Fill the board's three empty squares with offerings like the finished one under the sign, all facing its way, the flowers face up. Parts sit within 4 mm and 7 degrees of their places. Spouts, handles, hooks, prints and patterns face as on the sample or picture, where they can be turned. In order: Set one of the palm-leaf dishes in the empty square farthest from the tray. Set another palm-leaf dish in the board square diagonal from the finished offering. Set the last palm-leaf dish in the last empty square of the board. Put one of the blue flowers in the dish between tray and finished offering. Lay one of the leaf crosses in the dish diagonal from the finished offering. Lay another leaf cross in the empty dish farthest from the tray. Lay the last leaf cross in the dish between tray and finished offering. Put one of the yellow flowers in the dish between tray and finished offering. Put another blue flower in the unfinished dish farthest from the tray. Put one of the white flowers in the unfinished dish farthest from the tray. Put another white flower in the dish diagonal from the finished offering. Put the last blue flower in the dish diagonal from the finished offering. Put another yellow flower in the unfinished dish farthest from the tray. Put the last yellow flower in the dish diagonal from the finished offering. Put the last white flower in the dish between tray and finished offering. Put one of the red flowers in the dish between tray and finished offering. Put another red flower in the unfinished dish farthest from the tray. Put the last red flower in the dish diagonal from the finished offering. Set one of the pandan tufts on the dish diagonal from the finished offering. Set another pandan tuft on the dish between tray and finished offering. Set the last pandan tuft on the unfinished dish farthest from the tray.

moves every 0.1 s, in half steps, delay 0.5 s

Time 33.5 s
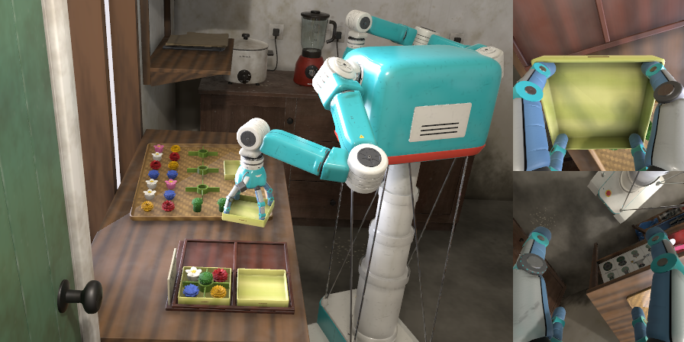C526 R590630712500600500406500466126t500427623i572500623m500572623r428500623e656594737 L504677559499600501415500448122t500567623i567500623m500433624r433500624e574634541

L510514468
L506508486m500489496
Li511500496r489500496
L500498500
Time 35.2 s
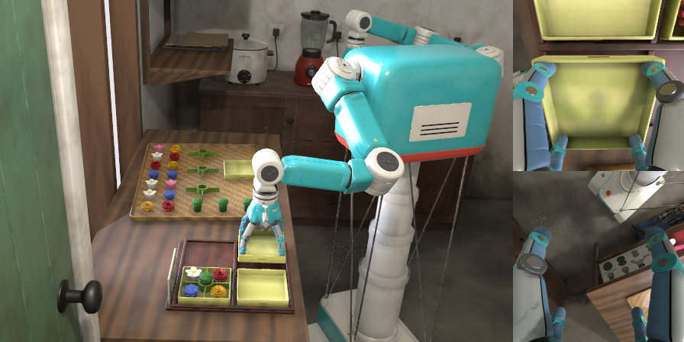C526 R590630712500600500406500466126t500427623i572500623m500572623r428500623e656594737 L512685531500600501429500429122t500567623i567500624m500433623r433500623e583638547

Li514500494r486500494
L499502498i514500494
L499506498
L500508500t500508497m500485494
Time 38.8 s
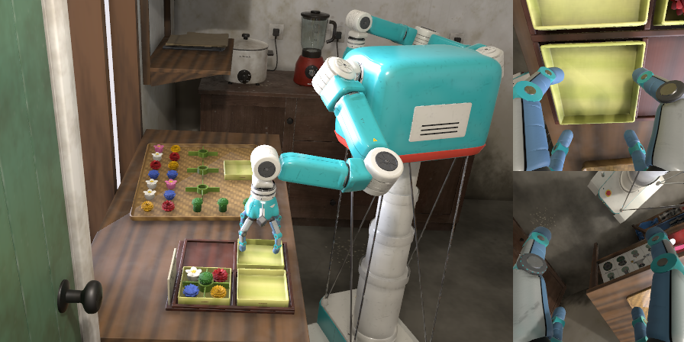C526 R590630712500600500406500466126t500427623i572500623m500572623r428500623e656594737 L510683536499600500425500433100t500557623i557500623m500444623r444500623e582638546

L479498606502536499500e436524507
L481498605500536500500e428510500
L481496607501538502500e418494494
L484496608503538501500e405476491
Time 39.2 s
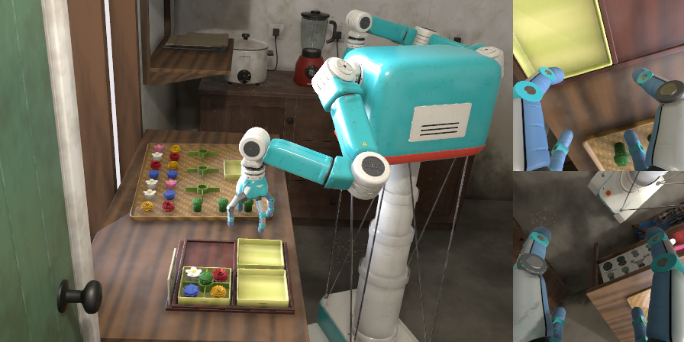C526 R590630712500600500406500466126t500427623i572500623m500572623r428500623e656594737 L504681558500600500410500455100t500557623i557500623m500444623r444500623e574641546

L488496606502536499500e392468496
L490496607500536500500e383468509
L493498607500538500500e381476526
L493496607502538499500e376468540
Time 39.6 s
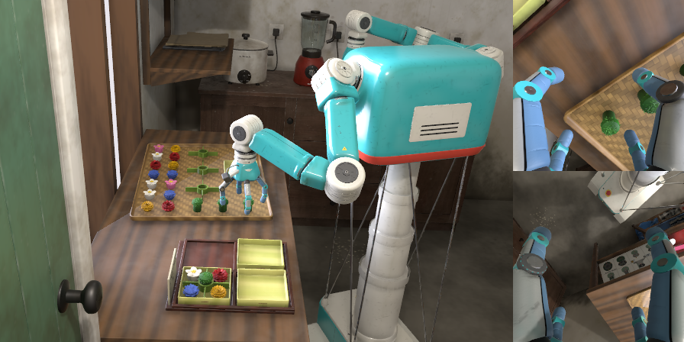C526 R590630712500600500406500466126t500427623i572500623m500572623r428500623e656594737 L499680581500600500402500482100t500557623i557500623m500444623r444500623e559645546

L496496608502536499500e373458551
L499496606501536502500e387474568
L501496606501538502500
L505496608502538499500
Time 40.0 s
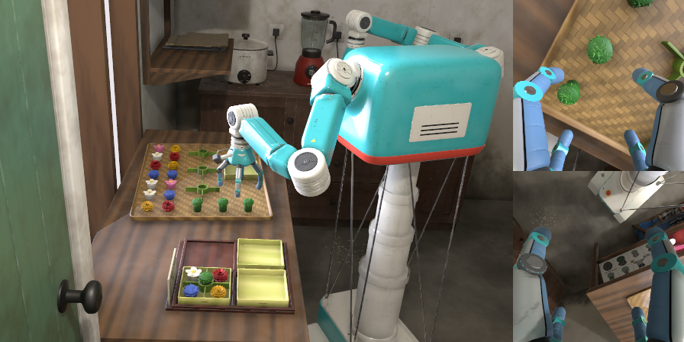C526 R590630712500600500406500466126t500427623i572500623m500572623r428500623e656594737 L496680605500600500401500511100t500557623i557500623m500444623r444500623e536639546

L505496599502534499500
L505496588500530500500
L508496571500522500500
L505496549e471490549
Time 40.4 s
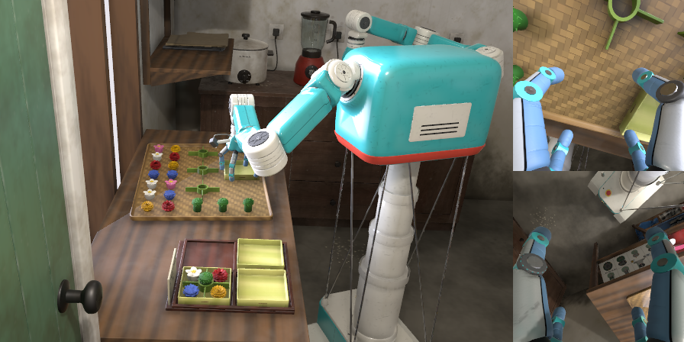C526 R590630712500600500406500466126t500427623i572500623m500572623r428500623e656594737 L495680629499600500408500538100t500556623i557500623m500444623r444500623e509633558

L503496528e478480527
L501496511
hold
hold
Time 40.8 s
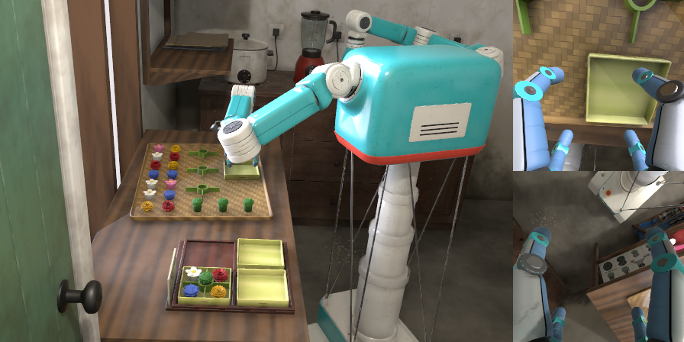C526 R590630712500600500406500466126t500427623i572500623m500572623r428500623e656594737 L495680651500600500421500561100t500556623i557500623m500444623r444500623e494634579

L500522500502502499500
L499544503
L498548501
L500544500
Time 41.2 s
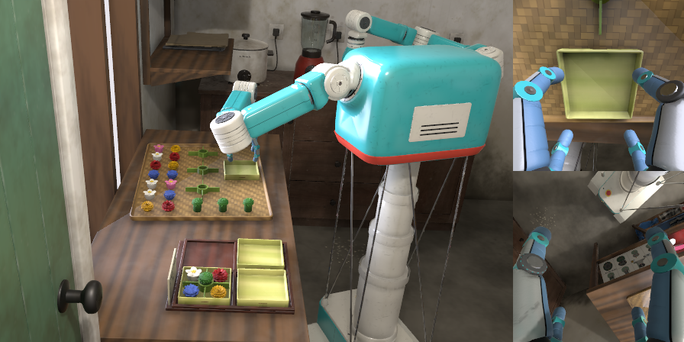C526 R590630712500600500406500466126t500427623i572500623m500572623r428500623e656594737 L496680658500600500423500564100t500556623i557500623m500444623r444500623e489632587

L500536500
L500524500
L500512500
hold
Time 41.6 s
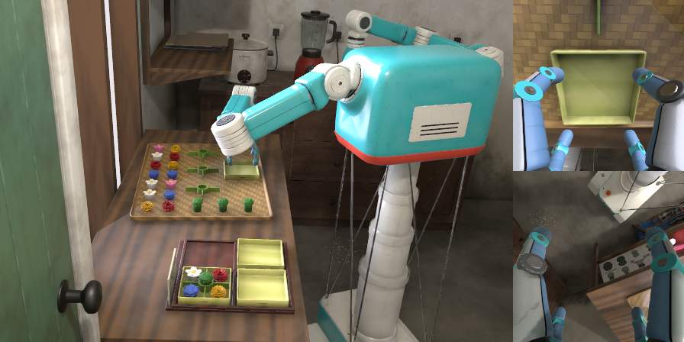C526 R590630712500600500406500466126t500427623i572500623m500572623r428500623e656594737 L496685658500600500424500565100t500557623i557500623m500444623r444500623e490634586

hold
hold
Lt500508500i507500500m500492500r492500500
Lt500510500i511500500m500488500r488500500
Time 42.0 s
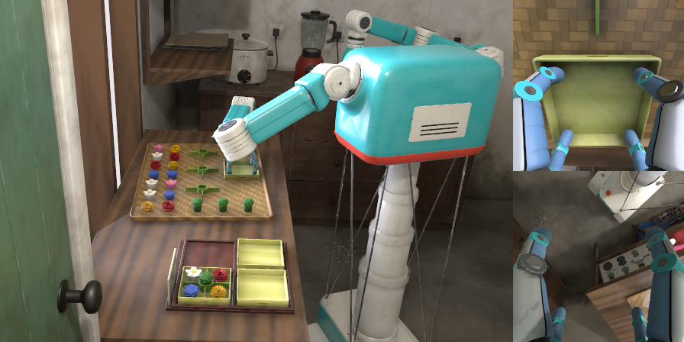C526 R590630712500600500406500466126t500427623i572500623m500572623r428500623e656594737 L496693659500600500424500565100t500557623i557500623m500444623r444500623e492638586

hold
Lt500506500i506500500
hold
hold
Li502500500m500498500r498500500
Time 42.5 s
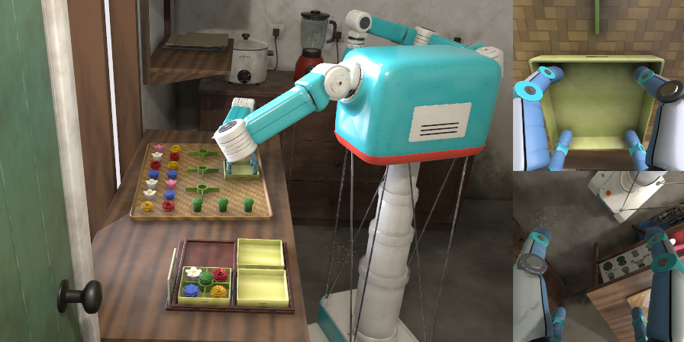C526 R590630712500600500406500466126t500427623i572500623m500572623r428500623e656594737 L496694659500600500424500565107t500560623i560500623m500440623r440500623e492638586

hold
L501488497t500502499i502500499
L501468497m500497499
L501446493500498500500i503500499r497500499
L498430483500496500500t500503499i503500499
L497432459500486500500
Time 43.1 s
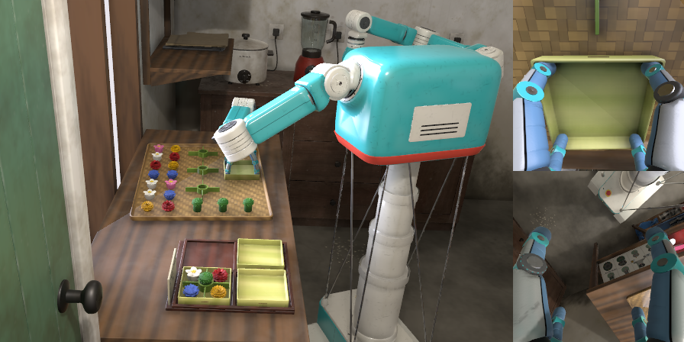C526 R590630712500600500406500466126t500427623i572500623m500572623r428500623e656594737 L496694659500600500424500565121t500567624i567500624m500433623r433500623e492638586

L492452425500474500500m500496499r496500499e523470427
L487474403500468500500i504500499e546480406
L485490395500464500500t500504499e563488404
L485496395500464500500i504500498m500496498
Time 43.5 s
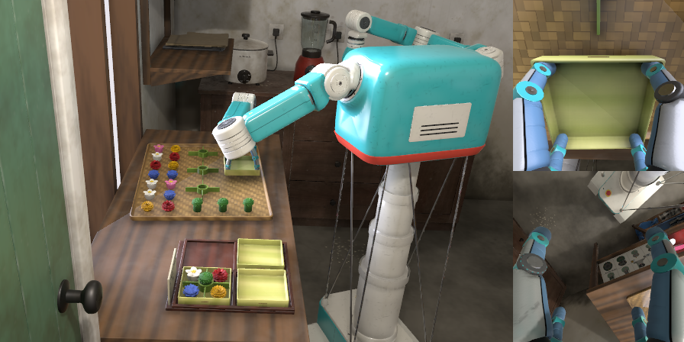C526 R590630712500600500406500466126t500427623i572500623m500572623r428500623e656594737 L496688658500600500424500565121t500567623i567500624m500433624r433500624e491635586

L485498395500464500500
L485500395497464499500i505500498m500495498r495500498
L487500394497464499500
L488500396500464500500t500505498
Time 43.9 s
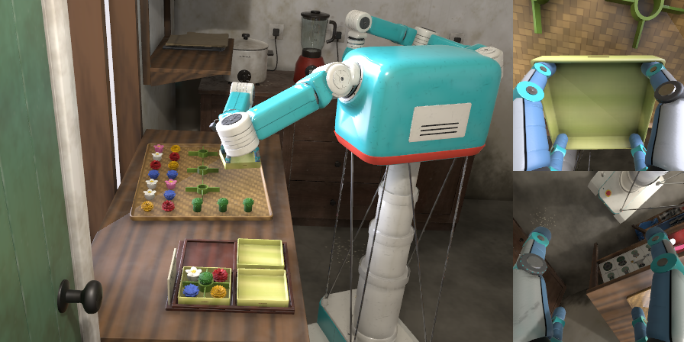C526 R590630712500600500406500466126t500427623i572500623m500572623r428500623e656594737 L494677644500600501414499551121t500567623i567500624m500433624r433500624e495628571

L485498395500464500500e593506454
L485498395500464500500i506500498m500494498r494500498e592518468
L485500395500464500500e586526480
L487500398498464501500e575524488
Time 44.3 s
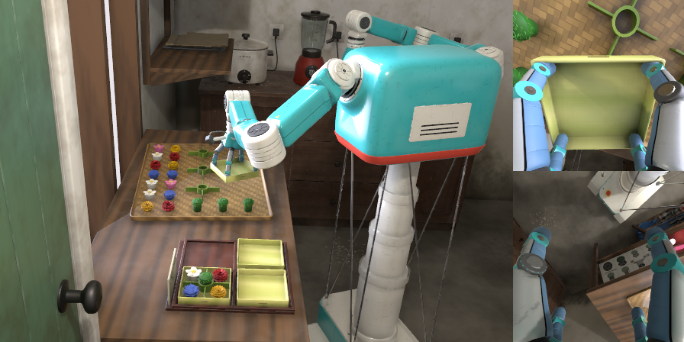C526 R590630712500600500406500466126t500427623i572500623m500572623r428500623e656594737 L491677621500600501403500525121t500567623i567500623m500433623r433500624e513626552

L486500396498464501500t500506498r494500497e562508490
L485500395500464500500i507500498m500493497r493500497e552508495
L486498396500464500500e542518503
L486500396500464500500e530510502
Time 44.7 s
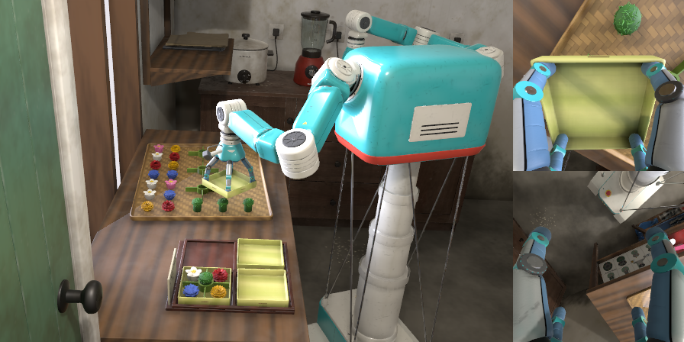C526 R590630712500600500406500466126t500427623i572500623m500572623r428500623e656594737 L488677597500600501400500498121t500567623i567500623m500433623r433500624e533627541

L485500397499464498500e522496495
L485498395499464498500t500507498
L486500396500464500500i508500497m500492497r492500497
L487500403498468501500m500492498e500500500
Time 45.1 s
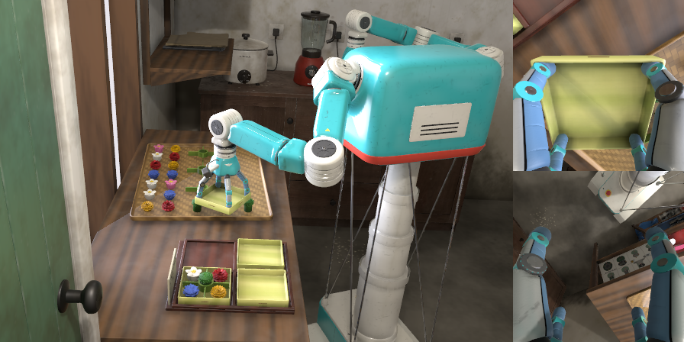C526 R590630712500600500406500466126t500427623i572500623m500572623r428500623e656594737 L485677575500600501404500471121t500567623i567500623m500433623r433500623e548630538

L489504413498472501500e491518509
L490508433500480500500t500508498m500491498e489516508
L495510455i509500497m500491497r491500497
L497506472498498501500
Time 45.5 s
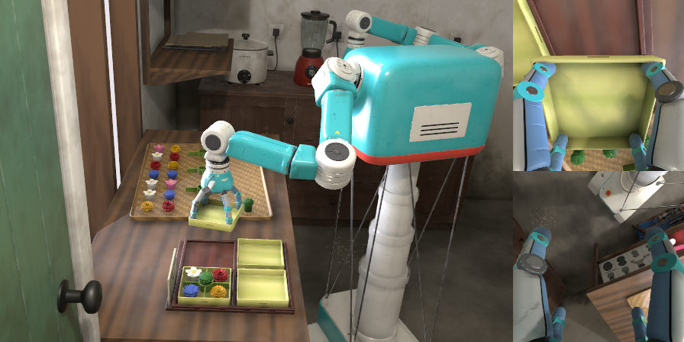C526 R590630712500600500406500466126t500427623i572500623m500572623r428500623e656594737 L482677552500600501416501446121t500567623i567500624m500433623r433500623e553630538

Lt500508497
L499498498i509500496
Lm500490496r490500497
Li510500496
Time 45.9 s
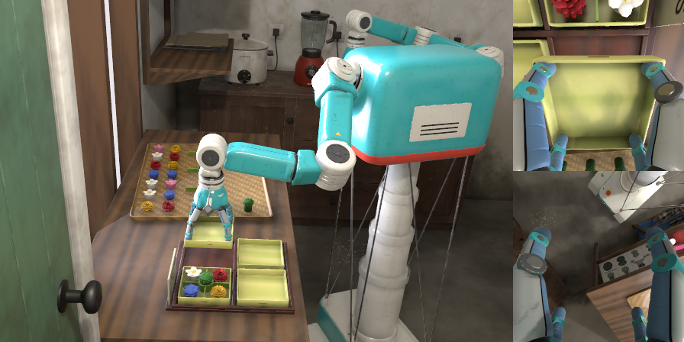C526 R590630712500600500406500466126t500427623i572500623m500572623r428500623e656594737 L480678533500600501429501429122t500567624i567500624m500433624r433500623e551632539

Lt500509496i510500496m500490495
L499510503r490500496
L499524507
L500530509m500489495r489500495
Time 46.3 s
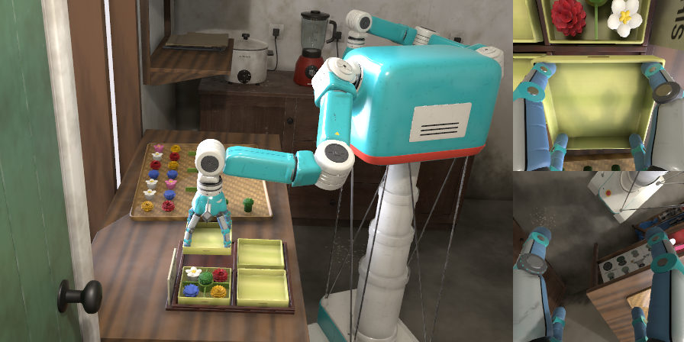C526 R590630712500600500406500466126t500427623i572500623m500572623r428500623e656594737 L479679529500600501430500429122t500567624i567500624m500433624r433500623e551631539

L501530506i511500495
L501524502
L500518500
Lm500488496
L500502500r488500495
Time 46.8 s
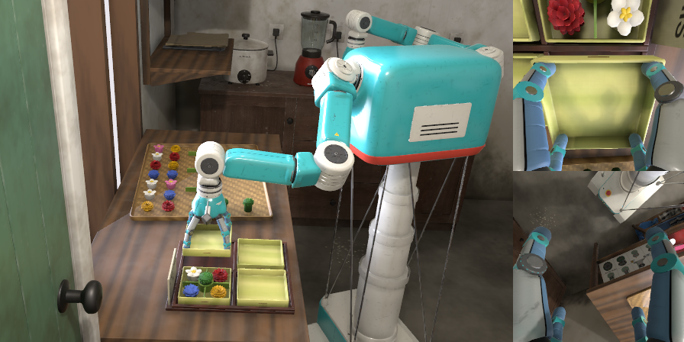C526 R590630712500600500406500466126t500427623i572500623m500572623r428500623e656594737 L479682530500600500430500429121t500567623i567500624m500433623r433500624e551633539

Li512500496
hold
Lm500487495
L503504501t500508497
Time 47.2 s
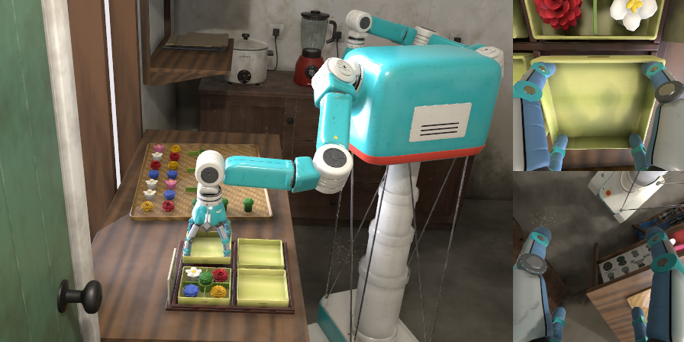C526 R590630712500600500406500466126t500427623i572500623m500572623r428500623e656594737 L479688531500600500430500429122t500567623i567500623m500433623r433500624e551635540

L505510502i513500495r487500494
L505512502
L502512499
Lt500508498m500486495
L500500500t500507498
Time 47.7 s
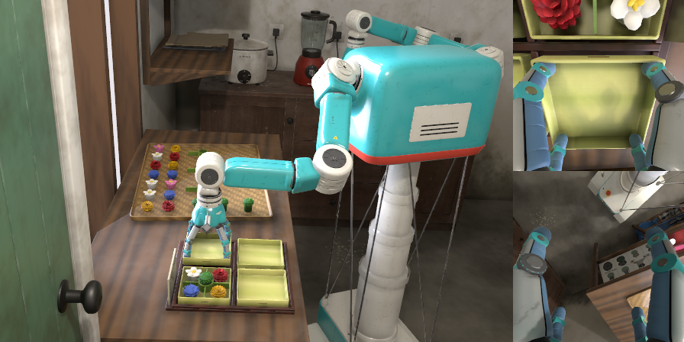C526 R590630712500600500406500466126t500427623i572500623m500572623r428500623e656594737 L479688531500600500430500429122t500567623i567500624m500433623r433500624e551635541

Li514500494r486500495
Lm500486494
Lt500502499i508500496m500491496r494500497
Lt500491500i493500499m500506498r509500499
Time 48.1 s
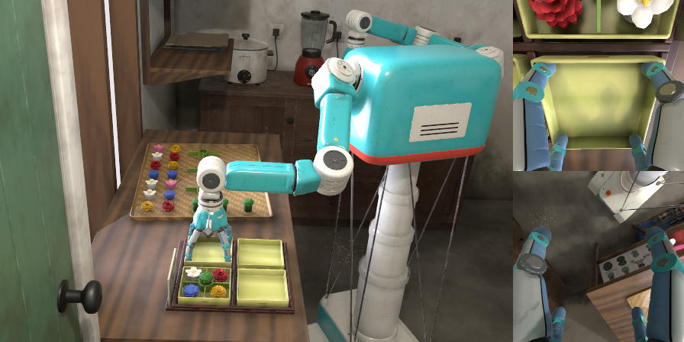C526 R590630712500600500406500466126t500427623i572500623m500572623r428500623e656594737 L480691531500600500430500429122t500567623i567500624m500433623r433500623e552636541

Lt500489500i490500500m500509499r510500500
Lt500489500i488500500m500511499r513500500
Lt500493500i487500500m500512500r513500500
Lt500495500i488500500m500513500r512500500
Lt500496500i488500500m500513500r513500500
Lt500495500i488500500m500513500r513500500
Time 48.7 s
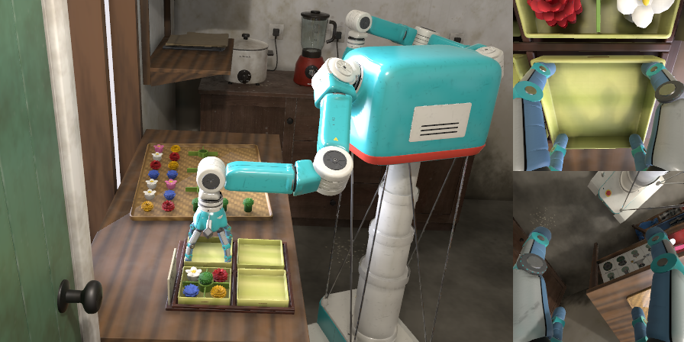C526 R590630712500600500406500466126t500427623i572500623m500572623r428500623e656594737 L480691531500600500430500429120t500566623i567500623m500433623r433500623e552637541

Lt500494500i488500500m500512500r512500500
Lt500492500i488500500m500512500r512500500
Lt500491500i488500500m500512500r511500500
Lt500491500i495500500m500505500r505500500
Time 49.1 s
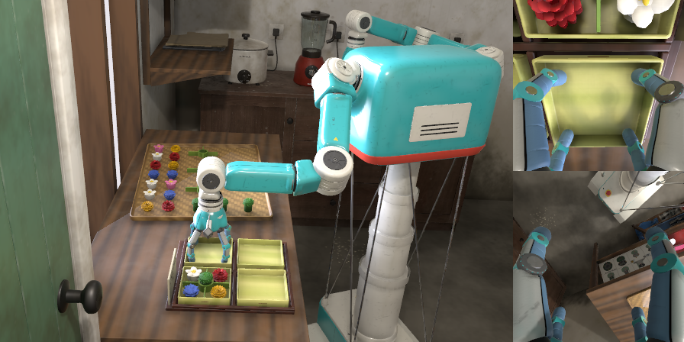C526 R590630712500600500406500466126t500427623i572500623m500572623r428500623e656594737 L480691531500600500430500429094t500554623i552500623m500447623r449500623e552636541

Lt500488500i495500500m500505500r504500500
Lt500488500i497500500m500503500r502500500
Lt500498499i494500499m500505499r505500499
Lt500498500i498500500m500501500r501500500
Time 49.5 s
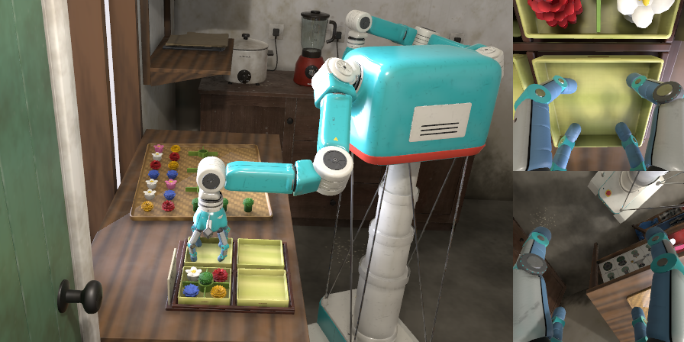C526 R590630712500600500406500466126t500427623i572500623m500572623r428500623e656594737 L480691531500600500430500429073t500548623i539500623m500461623r463500623e552636541

Lt500498500i498500500m500502500r502500500
Lt500493499i495500499m500505499r505500499
Lt500496500i501500500m500500501r499500500
hold
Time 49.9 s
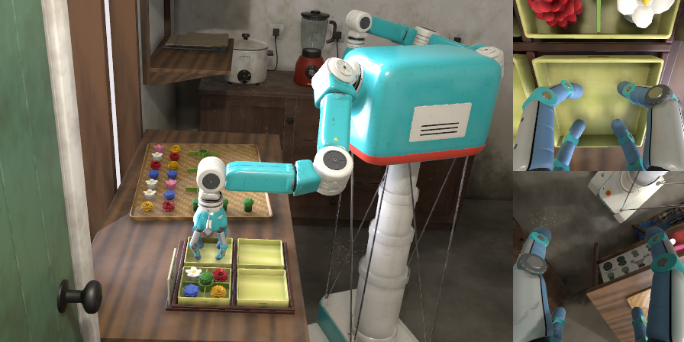C526 R590630712500600500406500466126t500427623i572500623m500572623r428500623e656594737 L480691531500600500430500429053t500535623i532500623m500468623r469500623e552636541

Lr497500501
Lm500499500
hold
hold
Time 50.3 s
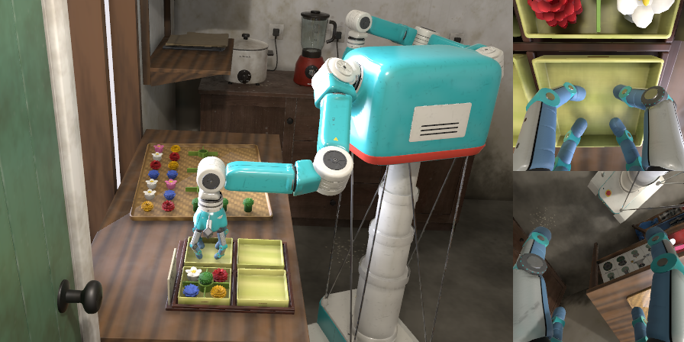C526 R590630712500600500406500466126t500427623i572500623m500572623r428500623e656594737 L480691531500600500430500429044t500530623i527500623m500472622r473500622e552636541

hold
L500482500
L500462500
L491450518e493490495
L479446542e481494499
L466460565e466500504
L458476583e454506511
L455488591e447516519
